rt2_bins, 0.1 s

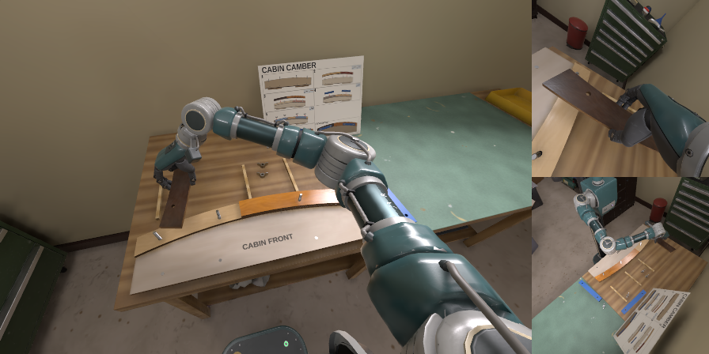R 535 136 115, -3 2 -100, 8 100 1, 46, tips 15 16 124, 24 77 125, 6 77 125, -10 42 56, -22 42 51. Base. Head -13 50. Camera 130 -19 568, 63 -15 -76, -23 -97 0

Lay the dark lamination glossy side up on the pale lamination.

0 124 127 128 128 128 154 171 128 128 128 128 128 128 128 128 128 128 128 128 128 128 128 128 128 128 128 128
